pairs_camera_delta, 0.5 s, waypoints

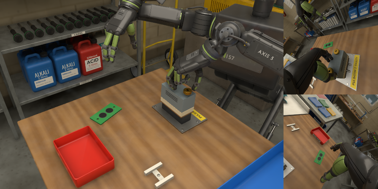R -63 -140 852, 0 80 60, -65 45 -61, 96, tips 15 -12 123, 24 105 124, 6 106 125, -10 40 66, -22 39 59. L 139 -28 837, 0 80 60, 98 12 -17, 46, tips 14 -16 124, 24 -77 125, 6 -77 125, -10 -41 66, -21 -39 60. Base. Camera 1416, 0 -80 -60

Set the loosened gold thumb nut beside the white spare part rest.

R: position x=+0 y=+0 z=+0 rotation rx=+0.0 ry=+0.0 rz=+0.1 thumb thumb_x=+0 thumb_y=+0 thumb_z=+0 index index_x=-1 index_y=+0 index_z=+0 middle middle_x=+0 middle_y=+0 middle_z=+0 ring ring_x=+0 ring_y=+0 ring_z=+0 little little_x=+0 little_y=+0 little_z=+0 | L: position x=+9 y=+10 z=-13 rotation rx=+0.0 ry=+13.5 rz=+10.1 thumb thumb_x=+0 thumb_y=+0 thumb_z=+0 index index_x=+0 index_y=-1 index_z=+0 ring ring_x=+0 ring_y=+0 ring_z=+0 little little_x=+0 little_y=+0 little_z=+0 | base forward=+0 left=+0 turn_left=+0.0
